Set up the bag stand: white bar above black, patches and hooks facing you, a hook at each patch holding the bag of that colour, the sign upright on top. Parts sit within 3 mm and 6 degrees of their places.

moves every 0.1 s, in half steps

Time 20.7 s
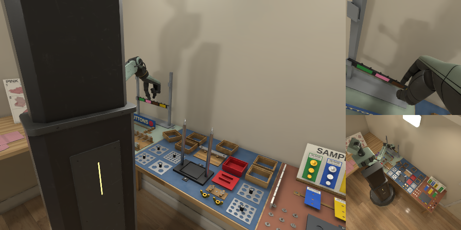C521 R467588556502600505573495569007t519538649i521575650m508553589r487548580e422546448

R483512406496498503500
R478522411496498503500
R476532414496498503500
R474538415496498503500
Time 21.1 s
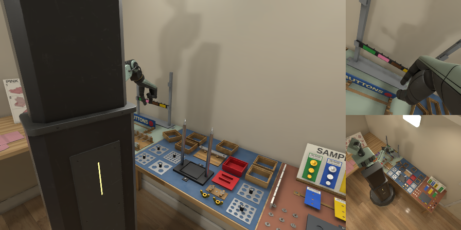C521 R463592536501600503572497570007t519538649i521575650m508553590r487548580e417553430

R470542417497498501500
R470546422497498501500
R469550428497498501500
R471548436497498501500
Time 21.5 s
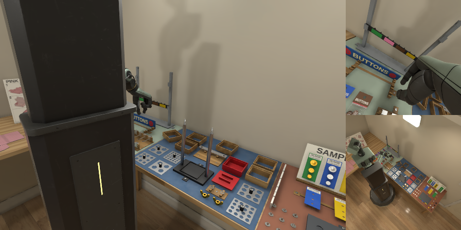C521 R456602518501600502570499571007t519538649i521575650m508553590r487548580e411556412

R478538454497498501500
R484528471
R493514487
R499504497499500502500
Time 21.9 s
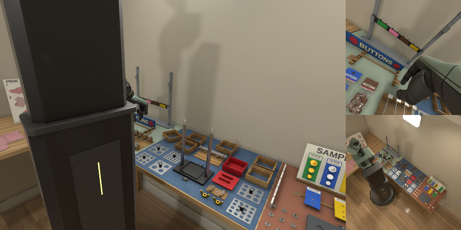C521 R452608511500600501570499572007t519538649i521575650m508553590r487548580e409557404

R500500500
hold
R501504498
R497518496
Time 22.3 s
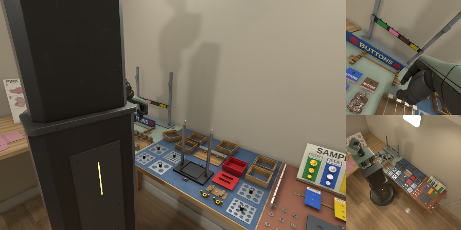C521 R452608511500600500570500572007t519538649i521575650m508553590r487548580e409557404

R494536494
R493556492
R493568492
R496560495
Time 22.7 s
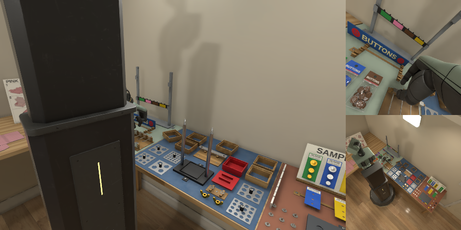C521 R451620509500600500570500572007t519538649i521575650m508553590r487548580e409557402

R498542499500500500500
R500520500
hold
R500500500
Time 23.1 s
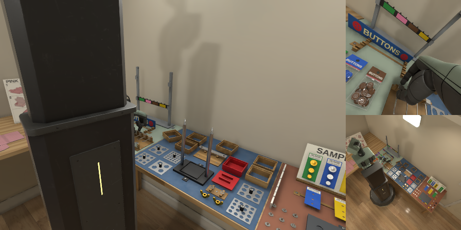C521 R451626509500600500570500572007t519538649i521575650m508553590r487548580e409557403

hold
Rt500501500i500499500
Rt500505500i500496500
hold
Rt500505500i500496500
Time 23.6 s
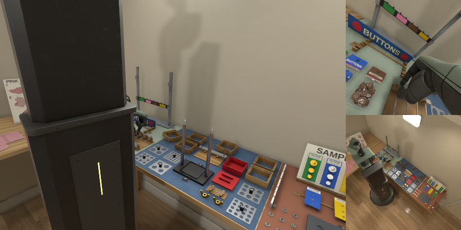C521 R451626509500600500570500572003t519540649i521572650m508553590r487548580e409557403

Rt500499500i500495500
hold
Rt500504499i500498499
Rt501511498i501495498m500500498r500501498
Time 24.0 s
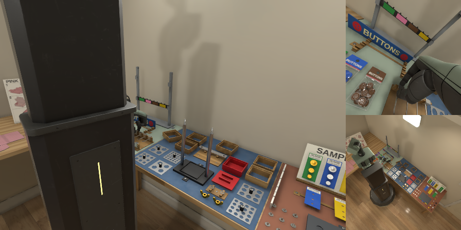C521 R451626509500600500570500572003t519539649i521569651m508553590r487548580e409557403

Rt502515496i502491496m500499496r500500496
Rt502515495i502489496
R500498500i502488496m500500496r500500496
R500482500t501513496m500500496r500500497
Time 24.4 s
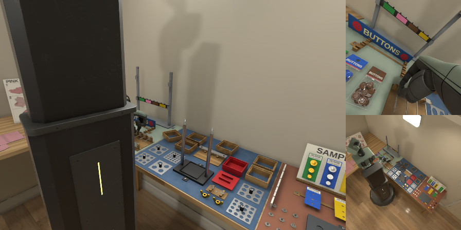C521 R451626509500600500570500572000t520543648i522569650m508552585r487548575e409557403

R499466502m500500496r500500497
R501462507m500500496r500501497
R500464516
R499460536m500500496r500501497
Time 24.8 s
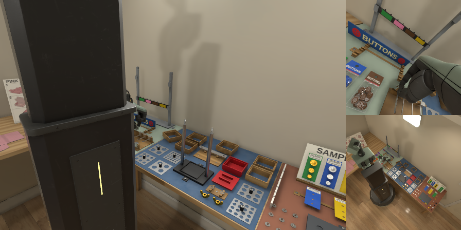C521 R451619510500600500570500572000t519543648i522569650m508552581r487549572e409557403

R497452555
R496448571m500501497r500501497
R495446579
R496448587
